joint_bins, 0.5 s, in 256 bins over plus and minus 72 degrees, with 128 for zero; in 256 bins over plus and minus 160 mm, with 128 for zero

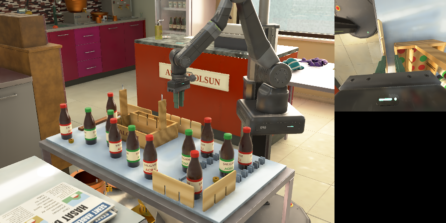R joints 78 37 96 0 47 -124, 86 -453 168, 0 0 -100, 71 -70 0, 24. Torso joints 499. Base. Camera 1703 -574 724, -94 4 -34, 5 100 -2

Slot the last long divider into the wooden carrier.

126 132 141 128 111 129 55 128 128 128 128
